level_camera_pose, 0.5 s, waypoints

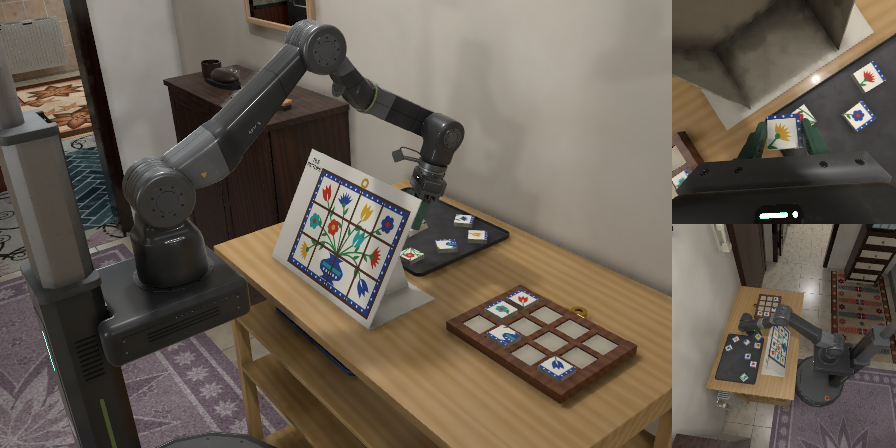R 147 726 1450, -33 94 -9, -11 6 99, 49. Base. Camera 854, -3 45 89, 100 6 0
R537682612467594491489506599049 B500500500

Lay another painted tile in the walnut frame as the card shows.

R537682612467594491489506599039 B499374501
